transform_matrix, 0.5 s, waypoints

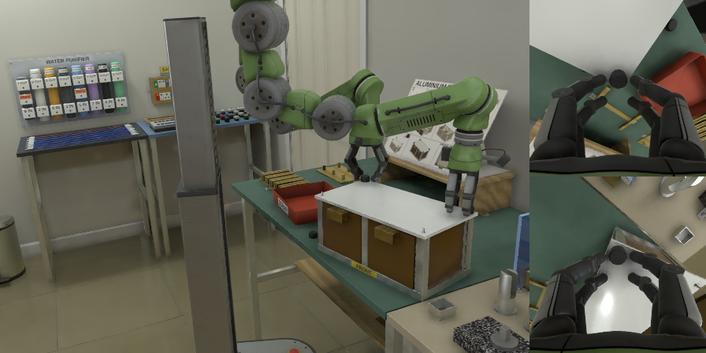R 517 -357 178, -5 3 -100, -53 -85 0, 33, tips 18 -24 147, 18 25 147, -18 23 146, -18 -24 147. L 366 -78 178, 3 5 -100, -87 49 0, 33, tips 19 24 146, 18 -24 147, -18 -24 146, -18 24 146. Base. Camera 35 -1417 621, 3 95 -30, 100 -5 -6
right matrix: 0.845 -0.533 -0.045 0.517 -0.532 -0.846 0.031 -0.357 -0.055 -0.002 -0.999 0.178; gripper: 0.033; thumb: 0.018 -0.024 0.147; index: 0.018 0.025 0.147; middle: -0.018 0.023 0.146; ring: -0.018 -0.024 0.147
left matrix: -0.492 -0.870 0.029 0.366 -0.868 0.493 0.052 -0.078 -0.060 0.001 -0.998 0.178; gripper: 0.033; thumb: 0.019 0.024 0.146; index: 0.018 -0.024 0.147; middle: -0.018 -0.024 0.146; ring: -0.018 0.024 0.146
base: 0.000 0.000 0.000

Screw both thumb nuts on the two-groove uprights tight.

right matrix: 0.995 -0.029 -0.099 0.513 -0.029 -1.000 0.005 -0.367 -0.099 -0.002 -0.995 0.177; gripper: 0.028; thumb: 0.019 -0.023 0.147; index: 0.018 0.022 0.147; middle: -0.018 0.021 0.147; ring: -0.018 -0.022 0.146
left matrix: 0.016 -1.000 -0.001 0.356 -0.994 -0.016 0.106 -0.076 -0.106 0.000 -0.994 0.177; gripper: 0.016; thumb: 0.019 0.022 0.147; index: 0.018 -0.023 0.147; middle: -0.018 -0.023 0.147; ring: -0.018 0.022 0.147
